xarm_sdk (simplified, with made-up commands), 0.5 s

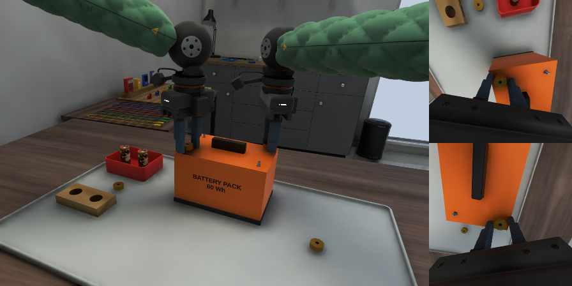R 933 -178 152, -1 0 -100, 91 41 0, 33. L 838 -14 150, -1 0 -100, 92 -38 -1, 33. Camera 333 -270 389, 86 33 -38, 38 -93 5
right.set_servo_cartesian([933.2, -177.6, 151.7, -179.8, -0.2, 114.1])
right.set_gripper_position(253)
left.set_servo_cartesian([838.1, -14.4, 150.2, -179.4, 0.2, 67.5])
left.set_gripper_position(256)

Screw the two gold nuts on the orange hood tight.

right.set_servo_cartesian([933.3, -176.9, 152.2, -179.8, -0.4, 121.5])
right.set_gripper_position(106)
left.set_servo_cartesian([837.7, -14.5, 151.2, -179.6, -0.2, 74.9])
left.set_gripper_position(91)
